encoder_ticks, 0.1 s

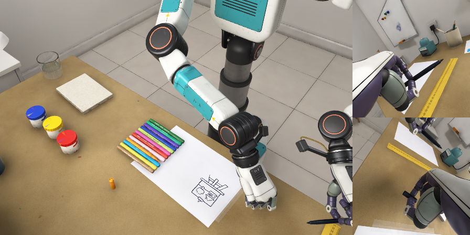R joints 57 -14 -89 62 49 -45 10, 414 316 28, 0 0 -100, 34 94 0, 0, tips 18 38 103, 19 57 103, 7 32 73, -8 28 67, -16 30 58. L joints -22 85 -24 122 -17 -72 135, 389 495 102, 44 22 -87, -54 -71 -45, 0, tips 18 -38 104, 19 -55 103, 7 -33 70, -8 -29 64, -17 -31 57. Torso joints 425. Camera 838 384 739, -54 -43 -72, -64 77 1
2699,1894,1032,2749,2605,1533,2163,0,18,38,103,19,57,103,7,32,73,-8,28,67,-16,30,58,1796,3017,1778,3431,1855,1232,3582,0,18,-38,104,19,-55,103,7,-33,70,-8,-29,64,-17,-31,57,425

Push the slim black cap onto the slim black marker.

2700,1895,1033,2752,2605,1527,2167,0,20,56,91,23,39,89,7,32,72,-8,28,65,-16,31,58,1796,3017,1778,3432,1855,1232,3582,1,20,-56,91,24,-39,90,7,-33,70,-8,-29,63,-16,-31,57,425
